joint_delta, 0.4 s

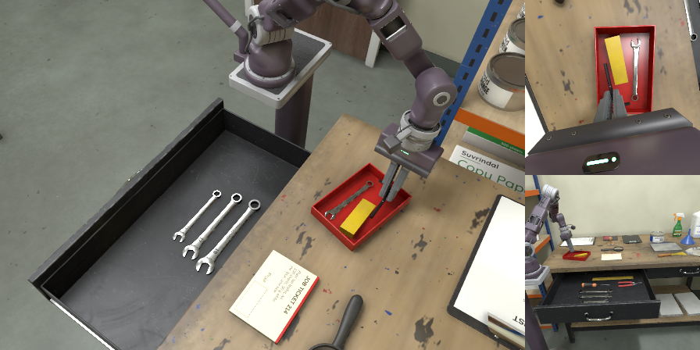R joints -54 41 41 113 -53 48 132, 245 387 196, 18 -2 -98, -6 -100 1, 6. Camera 832 466 972, -49 -33 -80, -56 83 0

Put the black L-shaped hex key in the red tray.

R498528490516451475543515
